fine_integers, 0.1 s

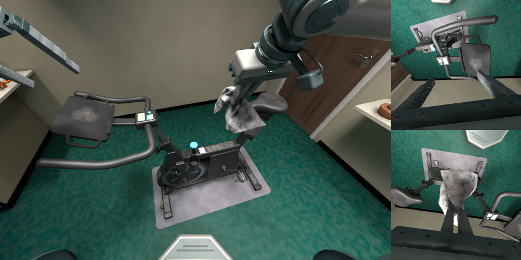R 489 -125 1256, 41 11 -91, -27 96 0, 10. L 508 396 1325, 45 -12 -89, -18 96 -22, 128. Base. Head 0 47. Camera 135 0 1507, 68 0 -73, 0 -100 0
48866,-12504,125623,-3726,26833,807,963,50845,39592,132541,-3134,26624,-2429,12800,0,0,0,-5,8196

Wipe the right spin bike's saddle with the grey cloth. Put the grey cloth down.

48799,-12360,125668,-3803,26823,803,562,50781,39735,132521,-3132,26610,-2449,12800,-2176,5299,-2,-8,8196
